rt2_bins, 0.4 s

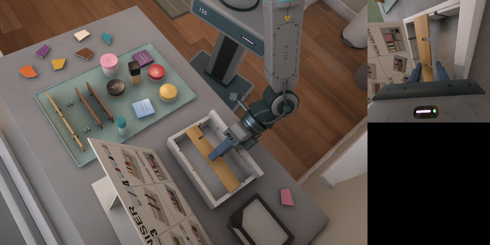R 593 287 57, 65 -19 -74, -70 23 -68, 37. Camera 904 291 721, -44 -18 -88, -60 78 14

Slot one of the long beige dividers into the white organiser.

0 128 128 128 126 124 128 168
